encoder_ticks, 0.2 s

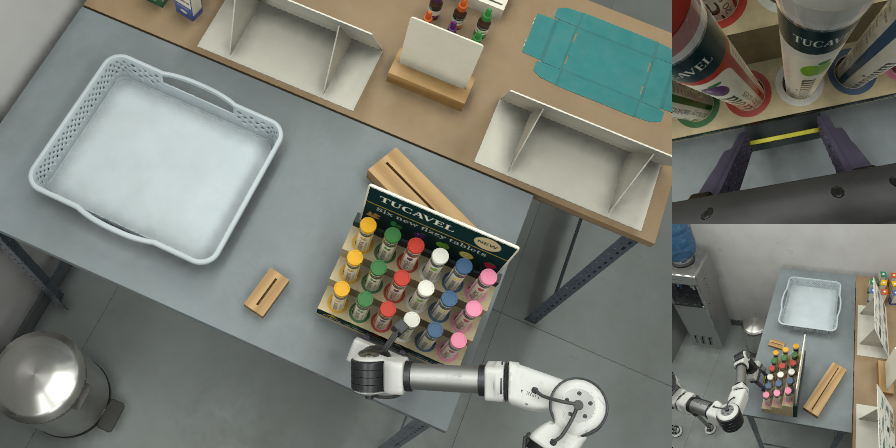R joints 32 107 -102 130 -110 83 112, 655 153 908, 44 -15 -88, -20 -98 6, 69. Torso joints 646. Base. Camera 268 290 2494, 37 1 -93, 20 -98 7
2414,3264,887,3528,799,2992,3322,69,646,0,0,2048

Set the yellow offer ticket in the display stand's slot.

2408,3263,881,3527,792,2993,3322,59,646,0,0,2048
